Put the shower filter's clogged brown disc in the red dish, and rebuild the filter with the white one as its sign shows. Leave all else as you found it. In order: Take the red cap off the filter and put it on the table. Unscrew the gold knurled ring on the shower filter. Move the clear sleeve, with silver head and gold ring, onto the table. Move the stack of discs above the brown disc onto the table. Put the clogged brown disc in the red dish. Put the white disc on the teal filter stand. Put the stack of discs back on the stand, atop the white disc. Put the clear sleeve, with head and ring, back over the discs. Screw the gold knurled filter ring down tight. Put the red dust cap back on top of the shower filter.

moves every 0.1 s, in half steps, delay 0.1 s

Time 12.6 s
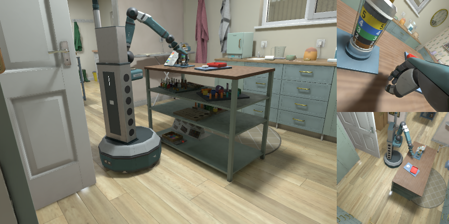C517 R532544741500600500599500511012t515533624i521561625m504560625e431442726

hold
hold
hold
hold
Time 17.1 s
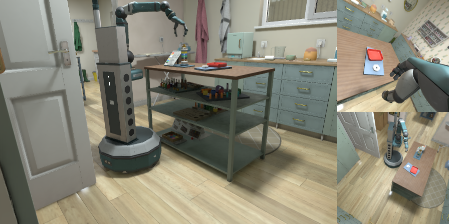C517 R525484704500600499598500481045t515516624i521577626m504577625e410440724

R505492530502494500500
hold
hold
hold
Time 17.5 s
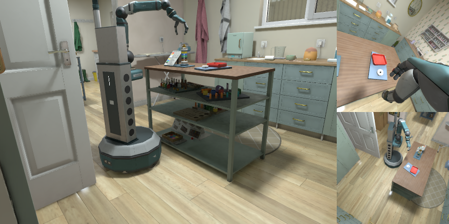C517 R526483709500600500599500484045t515516624i521577625m504577625e410440724

R502498516500496500500
R506498534500492500500t500498500i500503500m500503500
R511498557500486500500
R513498577500480500500
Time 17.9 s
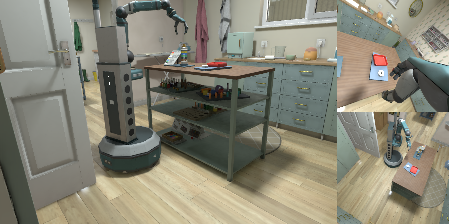C517 R527482714500600500599500488047t515516624i521578625m504578625e410440724

R517498593500476500500
R518500603500476500500
R519502607502476500500
R517506607502476500500
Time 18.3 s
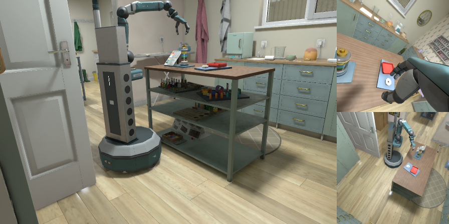C517 R529482729500600499600500503050t515515624i521579625m504580625e413440724

R517510609502476500500
R517512609502476500500
R517516609502478500500
R517518607502478498500
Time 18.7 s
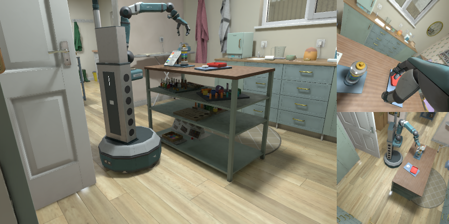C517 R533484750499600499598501519050t515515624i521579625m504580625e419441725

R516520601502480500500
R515520591502484500500
R510516569502488500500
R506510550500490500500
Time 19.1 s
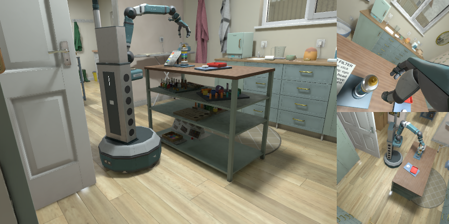C517 R536488770500600500594501533050t515515624i521579625m504580625e427442728

R501506526
R501502510
hold
hold
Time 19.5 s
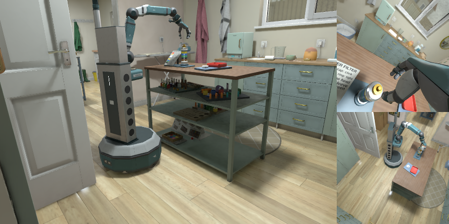C517 R537489776500600499593501537050t515515624i521579625m504580625e430442730

R500514500508512501500
R500528498515522504500
R502538496519528504500
R502542496521530504500
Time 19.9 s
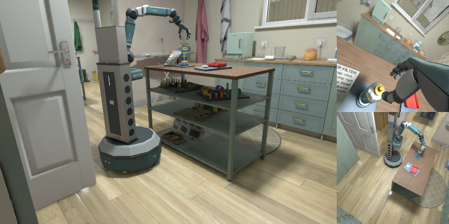C517 R537492777498600505595500530050t515515624i521579625m504580625e429442730

R500552496521528504500
R500558496516524502500t500503500i500496500m500496500
R502554498510514501500t501511499i500493499m500496499
R500542498t500503500i500497500m500497500
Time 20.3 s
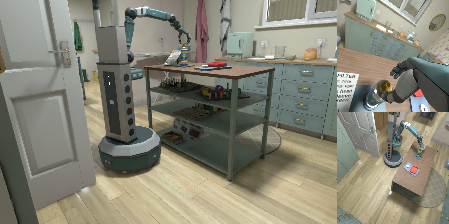C517 R537502777498598519599500511049t515515624i521579626m504579625e427442729

R500522498t501515498i500491499m500495499
Rt500497501i500501501m500499501
Ri500502500
Rt500494501m500501500
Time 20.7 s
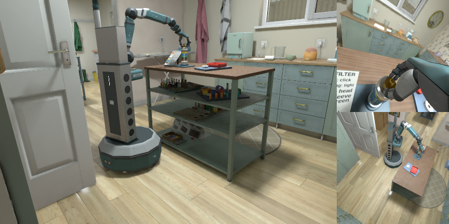C517 R537508776498598521600500509034t515523624i521571625m504574625e428442729

Rt500503500i500494500m500494500
Rt500505500i500495500
Rt500506500i500495500
Rt500505500i500494500m500500499
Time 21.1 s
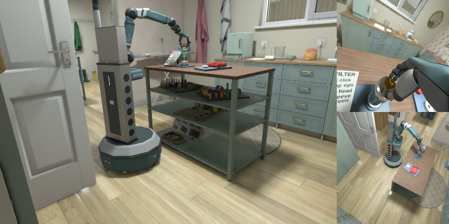C517 R537508776499598521600500509034t515522625i521570625m504573626e428442729

Rt499500500i500495500
R500502502t500499500i500495500
Rt500508498i500496498m500496499
Rt502521494i499489496m501492498
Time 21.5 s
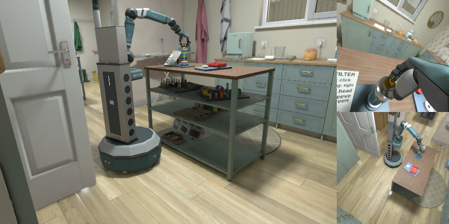C517 R537508776499598521600500509033t515522625i521567626m504573625e428442729

Rt503532489i499483494m501489497
Rt503533488i499481493m501487496
R500500500498498500500
R500500502492490501500i499482494
